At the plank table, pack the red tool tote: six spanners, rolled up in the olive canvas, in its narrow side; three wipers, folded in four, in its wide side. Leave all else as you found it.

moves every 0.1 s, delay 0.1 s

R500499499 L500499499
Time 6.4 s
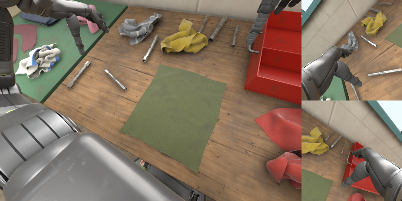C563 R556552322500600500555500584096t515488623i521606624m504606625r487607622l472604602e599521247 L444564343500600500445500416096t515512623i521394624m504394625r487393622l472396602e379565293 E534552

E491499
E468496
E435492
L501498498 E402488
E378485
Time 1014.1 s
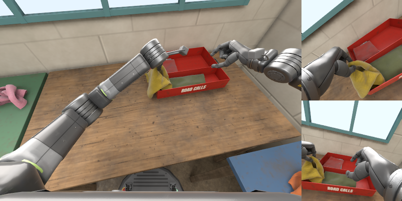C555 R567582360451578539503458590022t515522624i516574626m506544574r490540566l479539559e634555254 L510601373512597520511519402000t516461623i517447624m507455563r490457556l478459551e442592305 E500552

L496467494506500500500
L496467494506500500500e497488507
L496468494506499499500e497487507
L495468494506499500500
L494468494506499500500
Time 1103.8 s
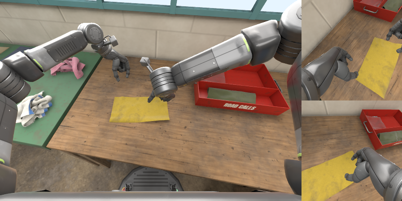C555 R505617336459591510573525564036t515512624i515582625m506544574r490540566l479539560e576529309 L467610364504590457438469428028t515483625i515423626m506457574r490460566l479461560e403559304 E500552

R485508487505516496500 L513502497501517492500t500502500
R485508487505516496500t500497500i500503500e466522508 L513502497501516493500t500503500i500497500
R485508487505516496500e463521505 L513502497501517493500e514506506
R485508487505516496500t500497500i500502500e460518502 L512502497501517493500t500503500i500497500
R484506487506516496500i500502500e462520500 L513500497502516492500
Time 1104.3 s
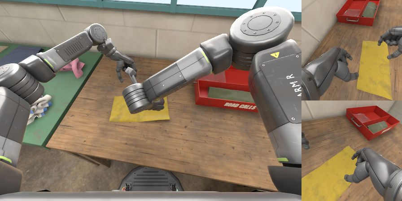C555 R497621330472592529590514541041t515508624i515585625m506544574r490540566l479539560e557537314 L473612362503590457415480451033t515486625i515420626m506457574r490460566l479461560e409564307 E500552

R484509486505516496500t500497500i500502500e467531500 L513504496501516492500t500503500i500498500
R485509487505516496500i500502500e470536498 L513504497501517493500i500498500
R487509489505514496500t500498500i500502500e474536496 L513503497501516494500t500502500i500498500
R488511490505513497500e477535494 L514504495501515494500t500502500
R490515492503511497500e482535493 L513507493500514495500
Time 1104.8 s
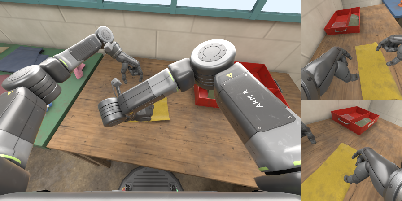C555 R490626325489590543599504516046t515505624i515588625m506544574r490540566l479539560e540552313 L480614361503591458403493478038t515490625i515416626m506457574r490460566l479461560e418567310 E500552

R492515494502509498500e485534492 L513507492500513496500
R495515496502507498500e490527493 L512507493500511497500
R497513497502506499500e490522493 L510507493500508497500
R498510498501504499500 L508504495500506498500
R499506498 L506502496500504499500
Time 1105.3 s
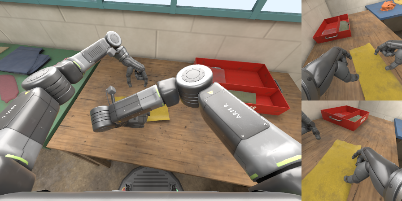C555 R487634323499589546600500501047t515505624i515589625m506544574r490540566l479539560e532568310 L485618358501591458400500497039t515491625i515416626m506457574r490460566l479461560e427570312 E500552

R500503499500501500500
L501500498
R500499499
hold
hold
hold
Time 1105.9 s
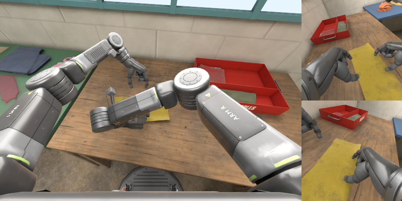C555 R486636323500589546600500500047t515505624i515589625m506544574r490540566l479539560e531570309 L486619357500591458400500500039t515491625i515416626m506457574r490460566l479461560e429571312 E500552

hold
L502498499
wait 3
R501500499
R501501499
R501502499
R501503499e500507499
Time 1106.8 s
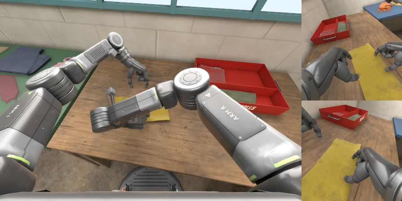C555 R486636323500589546600500500047t515505624i515589625m506544574r490540566l479539560e531570309 L486619357500591458400500500039t515491625i515416626m506457574r490460566l479461560e429571312 E500552

R500505499e501509498
R501505499t500501500e500508498
R501504499e500505498
R501504499t500502500i500497500e500505498
Rt500505500i500494500
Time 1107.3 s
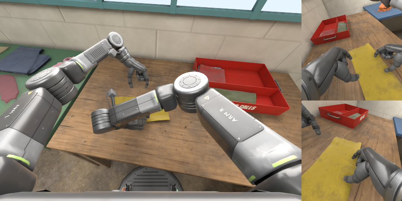C555 R486639323500589546600500500046t515505624i515589625m506544574r490540566l479539560e531573308 L486619357500591458400500500039t515491625i515416626m506457574r490460566l479461560e429571312 E500552

R500501499t501513500i501485500m500500497r500500498l500501498
Rt501522498i502478498r500500497l501500497
Rt501522497i502479497m500500497l501500497
Rt500514498i501487498m500500497r500500497l501501497
Ri500496500m500500497r500500497l501500498
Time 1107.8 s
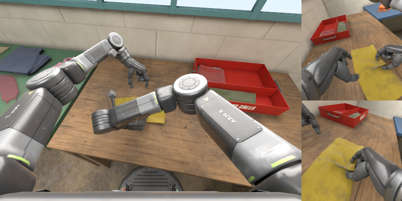C555 R486640323500589546600500500016t517524623i517567624m506544571r491540563l479539557e531574308 L486619357500591458400500500039t515491625i515416626m506457574r490460566l479461560e429571312 E500552

Rt499499501i499502501l500500498
Rt499495501i499506501m500499500r499500500l501500500
Rt498489502i498512502m500499503r499500503l500500502
Rt498485502i498515502m500499504r500500504
Rt498486501i499514501m500500505r500500504
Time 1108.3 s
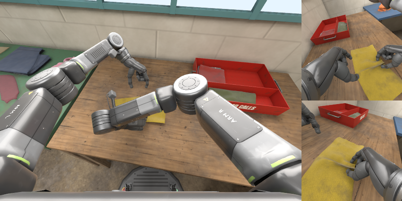C555 R486640323500589546600500500015t517526623i516568624m506543569r490540561l479540555e531574308 L486619357500591458400500500039t515491625i515416626m506457574r490460566l479461560e429571312 E500552

Rt498489500i499512500m500501503r500500502l500500502
Rt499492500i500509500r500500502
Rt499493500i500506500l500500502
Rt499500500i500499500
Rt499509499i500493500
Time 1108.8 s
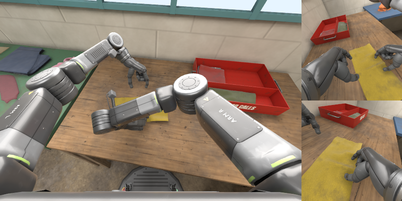C555 R486639323500589547600500500038t516511625i515584625m506544574r490540566l479539559e531574308 L486619358500591458400500500039t515491625i515416626m506457574r490460566l479461560e429571312 E500552

Rt500518498i501484499m500500497r500500497l500500498
Rt501525496i502478497
Rt501521496i502480496m500500497r500500497l501500497
Ri500489497m500500497r500500497
Rt499500501i499501501m500500497r500500497l501501498
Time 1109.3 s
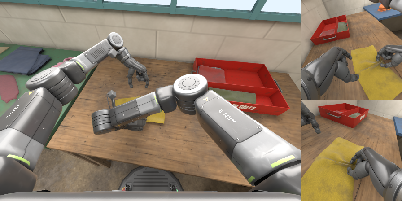C555 R486640323500589546600500500001t517536621i517560622m506544571r490540563l479539556e531574307 L486619357500591458400500500039t515491625i515416626m506457574r490460566l479461560e429571312 E500552

Rt499496502i499504502r500500498l500500499
Rt499491502i499507502m500500502r500500501l500500501
Rt499487502i499510502m500501503r500501504l500499503
Rt499487502i499510502m500501504l500498503
Rt499489502i499509502m500500502r500501503l500499502
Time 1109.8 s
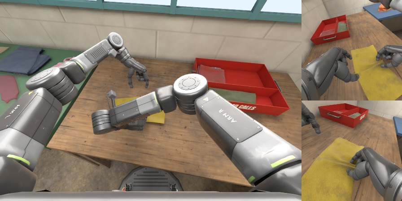C555 R486640323500589546600500500014t516527623i516567624m506544571r491540563l479539557e531574308 L486619357500591458400500500039t515491625i515416626m506457574r490460566l479461560e429571312 E500552

Rt499492501i499507501m500500502r500500502l500500502
hold
Rt499496500i499505500m500500501
Rt499504500i499497500m500499501
Rt500513498i500489498m500499499r499500498l500501498
Rt501521496i502481496m500500497r500500497l501500497
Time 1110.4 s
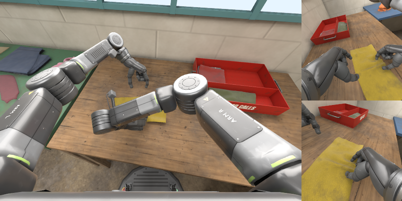C555 R486639323500588547600500500024t516520624i515573625m506544574r491540566l479539560e531574308 L486619358500591458400500500039t515491625i515416626m506457574r490460566l479461560e429571312 E500552

Rt501521494i502480494m500500497r500500497l501500497
Rt500510498i501491498m500500497r500500497l501501497
Rt500500501i500500501m500500497r500500497l501501498
Ri500501501m500500498r500500498l500500499
Rt499496501i499504501m500500501r500500501l501500501
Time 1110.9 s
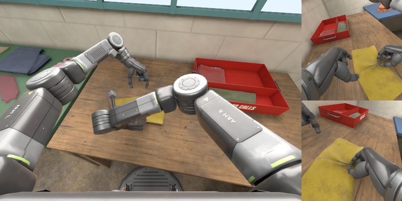C555 R486640323500589546600500500000t516536622i516558623m507544569r490540562l479540555e531574307 L486619357500591458400500500039t515491625i515416626m506457574r490460566l479461560e429571312 E500552

Rt499492502i499507502m500499504r500500504l500499504
Rt499491502i499508502
Rt499491502i499508502m500500503l500500503
Rt499493501i499507501r500500502
Rt499494501i499506501m500501502l500500501
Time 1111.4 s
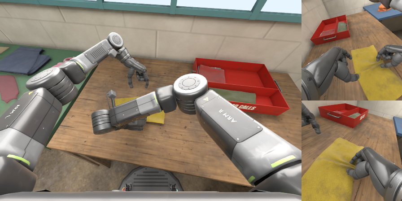C555 R486639323500589547600500500010t516529624i516564625m507543573r490540565l479539559e531574308 L486619358500591458400500500039t515491625i515416626m506457574r490460566l479461560e429571312 E500552

Rt498495500
Rt499504500i500498500
Rt500512498i501491498m500500498r500500498l500500498
Rt501520495i502484495m500500497r500500497
Rt501520494i502482494m500500497l501500497
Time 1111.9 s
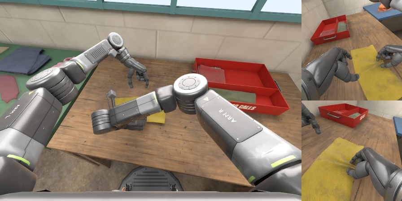C555 R486639323500589546600500500006t516532624i516562624m507544573r491540565l479539559e531574308 L486619358500591458400500500039t515491625i515416626m506457574r490460566l479461560e429571312 E500552

Rt500508497i501493498m500500497r500500497
Rt500504499i501497500m500500497r500500497l501501497
Rt500511496i501490497m500500497
Rt500506498i501494498m500500497r499500497l500500498
Rt500510497i501492497m500500497l500500498
Rt501512496i502490496m500500497r500501497l500500498
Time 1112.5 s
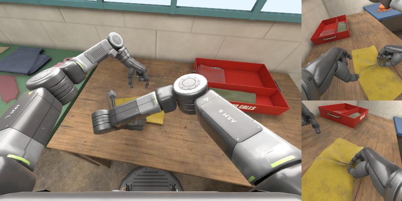C555 R486640323500589546600500500000t516536623i516558624m507544568r490540560l479540554e531574308 L486619357500591458400500500039t515491625i515416626m506457574r490460566l479461560e429571312 E500552

Rt501514496i502488496m500500497l500501498
Rt501516494i502486495m500500497r500501498
Rt501517494i502485494m500501498r499501498l500501499
Ri503484494l500501499
Rr500501499
Rt501518493r500502499
Ri502483493
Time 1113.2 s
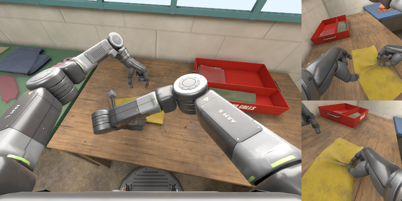C555 R486640323500589546600500500000t516537623i517558624m507545563r490543556l478541551e531574308 L486619357500591458400500500039t515491625i515416626m506457574r490460566l479461560e429571312 E500552

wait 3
R501499500
R501497500 L501500498
R501494500 L501501497
R501491499t501512496i502489496m500500499 L501502496
R501490499t500507498i501494498e499489503 L500503496
R501489499e498487503 L500504495
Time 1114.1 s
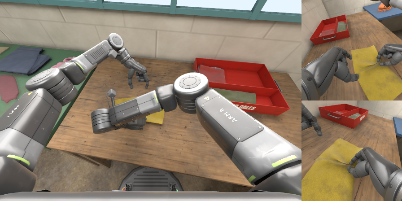C555 R486638323500589546600500500000t516537623i516558624m507545563r490543556l478542551e531573308 L486620357500591458400500500039t515491625i515416626m506457574r490460566l479461560e428571312 E500552

R500488500e498487503 L500504494
R501487500e499489503 L501503495
R501487500e499489502 L501504495
R501488500e500489502 L501503495
R501489499e498491501 L501503495
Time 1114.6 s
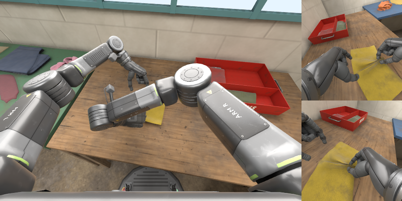C555 R486632323500589546600500500000t516536624i516558624m507545562r490543556l478542551e531566309 L486622355500591457400500500039t515491625i515416626m506457574r490460566l479461560e426573311 E500552

R501491499e499493501 L501503496
R501493500e499494501 L501501497
R501495500 L501501497
hold
hold
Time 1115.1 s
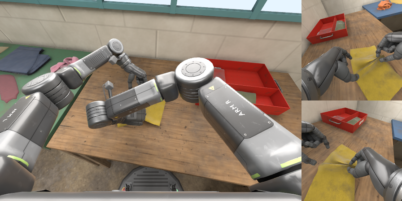C555 R486628324500589546600500500000t516536624i516558624m507545562r490543556l478542551e531562310 L486624353500591458400500500039t515491625i515416626m506457574r490460566l479461560e424574310 E500552

hold
R501502499
R501505499
R501509498e500510498
R501512498e500514497
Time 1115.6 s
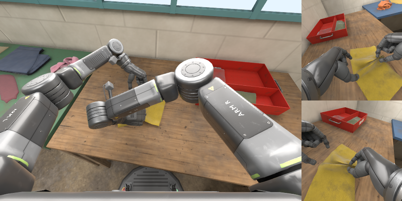C555 R486629324500589546600500500000t516536624i516558624m507545562r490543556l478542551e531563310 L486624353500591458400500500039t515491625i515416626m506457574r490460566l479461560e424574310 E500552

R501513498e500515497
R501514499e500515497
R501513499e500514497
R501511499e501512497
R501508498e500510497
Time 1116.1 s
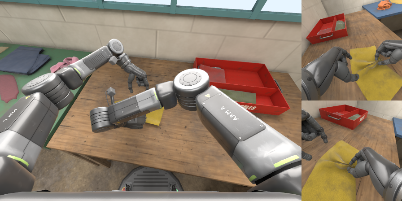C555 R486637323500589546600500500000t516536624i516558624m507545562r490543556l478542551e531570308 L486624353500591458400500500039t515491625i515416626m506457574r490460566l479461560e424574310 E500552

R501506498e500508498
R501504499t501509497i501493498
R501503499t501511497i501492498
Rt501512496i501490497
hold
Rt500508498i501493498m499500502r500499502l500500501
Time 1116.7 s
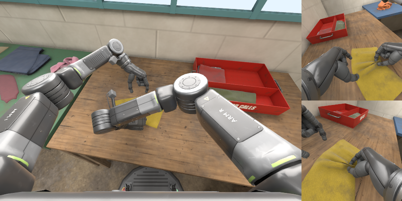C555 R486639323500588547600500500000t516537624i516558625m507545562r490543556l478542551e531574308 L486624353500591458400500500039t515491625i515416626m506457574r490460566l479461560e424574310 E500552

Rt499500500i500500499m499499504r500499503l500499503
Rt499493501i499506501m499499510r500498508l501498507
Rt499492501i499507501m500499506r500499505l501498506
Rt499491500i499506501
Rt499492501i499505501m500500502r500500502l500500502
